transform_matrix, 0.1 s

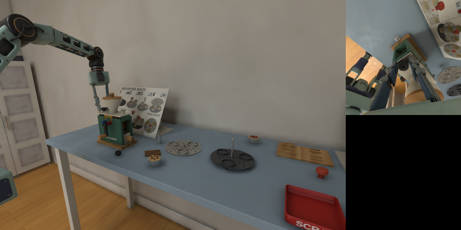R 582 73 190, -13 -22 -97, 88 -48 -1, 34. Base. Camera -81 -690 373, 86 45 -25, 46 -89 -2
matrix: 0.459 0.879 -0.129 0.582 0.852 -0.476 -0.217 0.073 -0.252 -0.010 -0.968 0.190; gripper: 0.034
base: 0.000 0.000 0.000

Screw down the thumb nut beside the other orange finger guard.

matrix: -0.019 1.000 0.001 0.579 0.967 0.018 -0.253 0.073 -0.253 -0.004 -0.968 0.191
